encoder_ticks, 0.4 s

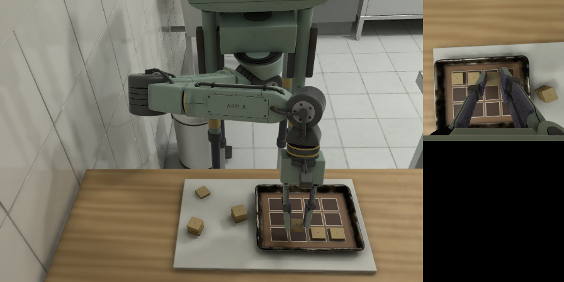R joints 55 109 -68 123 97 -92 -104, 664 72 65, 36 -2 -93, -5 -100 0, 28. Torso joints 509. Camera 1178 -46 772, -73 -7 -68, -5 100 -6
2672,3288,1273,3453,3152,1006,860,28,509

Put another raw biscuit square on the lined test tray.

2672,3283,1265,3457,3144,1026,836,26,508
